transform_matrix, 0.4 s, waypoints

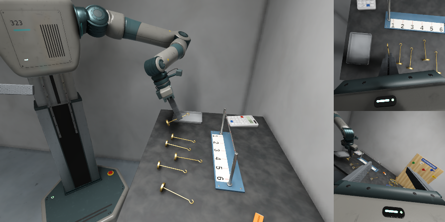R 549 -86 389, 46 88 -7, 83 -40 40, 128. L 441 459 99, 26 33 -91, 87 -48 7, 2. Camera 1058 -3 541, -74 47 -47, 54 84 0
right matrix: -0.321 0.827 0.462 0.549 0.243 -0.399 0.884 -0.086 0.915 0.396 -0.073 0.389; gripper: 0.128
left matrix: 0.414 0.874 0.256 0.441 0.811 -0.482 0.333 0.459 0.414 0.069 -0.907 0.099; gripper: 0.002

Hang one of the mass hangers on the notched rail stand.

right matrix: -0.322 0.826 0.462 0.549 0.242 -0.400 0.884 -0.086 0.915 0.397 -0.071 0.390
left matrix: 0.307 0.801 0.514 0.556 0.526 -0.593 0.610 0.457 0.793 0.084 -0.603 0.121; gripper: 0.000
